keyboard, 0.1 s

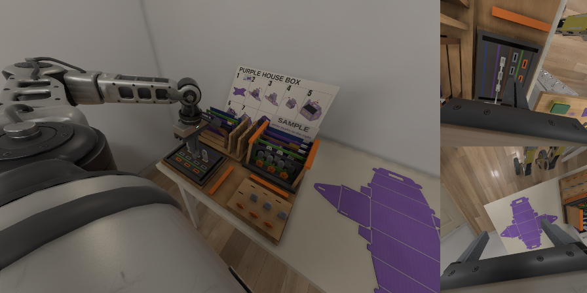R 437 56 -77, 0 100 0, -73 0 68, 110. L -95 384 371, -5 100 -7, -59 -9 -81, 2. Base. Head 43 45. Camera 483, 0 71 71, 100 0 0

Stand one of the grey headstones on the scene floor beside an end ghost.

L> a16 f1 w12 x2
